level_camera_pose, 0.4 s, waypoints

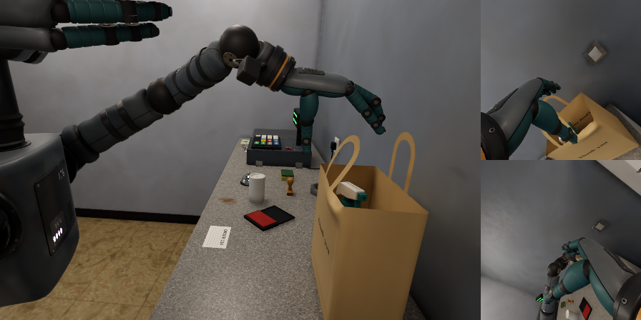R -129 -87 287, 32 -16 94, 95 4 -31, 96, tips 15 -12 123, 21 106 124, 4 106 125, -13 107 122, -28 104 102. L 169 95 437, 41 90 13, -90 38 22, 96, tips 15 12 123, 21 -106 124, 4 -106 125, -13 -107 122, -28 -104 102. Camera 517, 0 30 95, 100 -1 0
R468478322532484594595504469096t500500500i500500500m500500500r500500500l500500500 L542524359541590513410538522096t500500500i500500500m500500500r500500500l500500500

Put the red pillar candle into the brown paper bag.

done
